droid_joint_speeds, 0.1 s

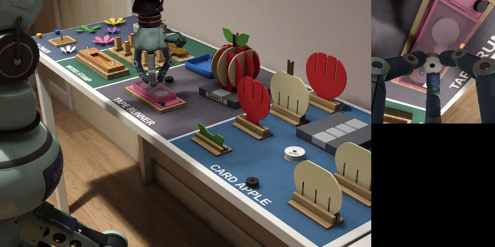R joints -41 10 128 -13 36 -162, 255 236 56, -1 -1 -100, -84 -55 1, 19, tips 0 -18 146, 15 9 146, -15 9 146. Torso joints 162. Base. Camera 418 -1131 613, -5 89 -45, 100 4 -4

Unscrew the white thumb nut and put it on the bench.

[0.00, -0.02, -0.06, 0.04, 0.12, -0.10, 0.97, 0.000, 0.000, 0.000, 0.000, 0.000, 0.000, 0.000, 0.000, 0.000, 0.000, 0.000, 0.000, 0.00]
